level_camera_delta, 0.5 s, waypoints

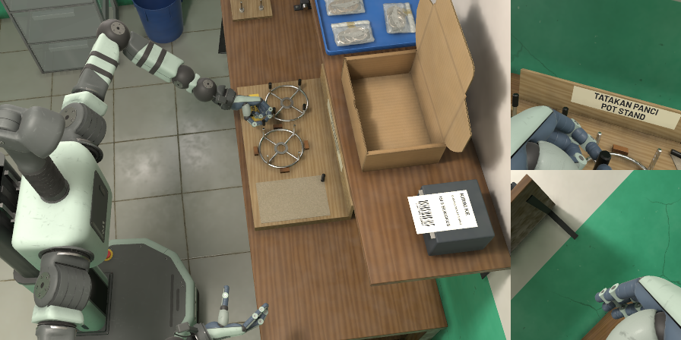R -65 1387 384, 42 -9 90, 91 11 -41, 81, tips 13 -10 103, 18 89 104, 3 90 105, -11 90 102. L -17 1521 943, 51 46 -72, -81 -1 -58, 1, tips 14 -28 91, 15 -48 92, 6 -36 61, -8 -34 55. Base. Camera 1634, -3 89 46, 100 3 0

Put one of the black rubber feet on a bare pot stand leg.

R500500499500500500500 L500502499492499495499t500500500i500502499m500500501r500500499 B500500500
